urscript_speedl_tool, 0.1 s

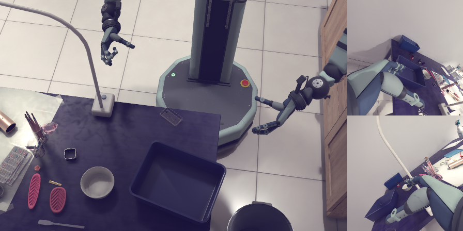R -160 1241 950, 67 6 -74, -74 -1 -68, 81, tips 13 -11 103, 20 89 104, 5 90 105, -9 33 55. L 274 1194 690, -97 17 16, 10 -30 95, 81, tips 13 10 103, 18 -89 104, 3 -89 105, -11 -90 102. Camera 1434, 1 87 50, 100 -2 0

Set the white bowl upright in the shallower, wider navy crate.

speedl(in_tool([-0.083, -0.002, 0.005, 0.00, 0.00, 0.00]), a=5) # right
rq_move(0) # right
set_thumb([0.000, 0.000, 0.000]) # right
set_index([0.000, 0.000, 0.000]) # right
set_middle([0.000, 0.000, 0.000]) # right
set_ring([0.000, 0.000, 0.000]) # right
speedl(in_tool([-0.083, -0.027, 0.016, 0.00, 0.00, 0.00]), a=5) # left
rq_move(0) # left
set_thumb([0.000, 0.000, 0.000]) # left
set_index([0.000, 0.000, 0.000]) # left
set_middle([0.000, 0.000, 0.000]) # left
set_ring([0.000, 0.000, 0.000]) # left
